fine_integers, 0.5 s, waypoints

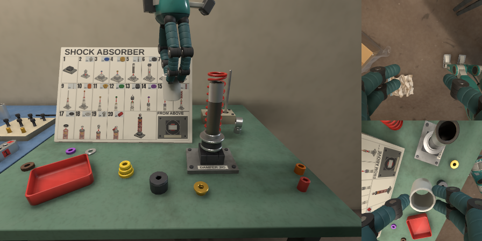R 427 -302 223, 1 -1 -100, -92 40 -1, 29, tips 0 -24 145, 12 22 147, -12 23 147. L 316 464 308, 0 0 -100, 0 -100 0, 60, tips 0 39 145, 12 -38 146, -12 -38 146. Base. Head -46 25. Camera 172 -66 276, 63 -65 -42, -72 -70 0
42732,-30204,22263,-17179,26271,-216,2941,0,-2422,14505,1152,2184,14662,-1151,2274,14673,31641,46390,30793,-31406,25,-7,5957,0,3896,14534,1151,-3770,14610,-1152,-3770,14610,0,0,0,-7984,4311

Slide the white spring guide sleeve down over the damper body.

37992,-33482,27731,-17069,26367,-89,1499,0,-1135,14100,1152,1117,14370,-1152,1196,14382,31635,46399,30760,-31404,22,0,6004,0,3925,14537,1152,-3799,14611,-1151,-3799,14611,5,-2,0,-7975,4311
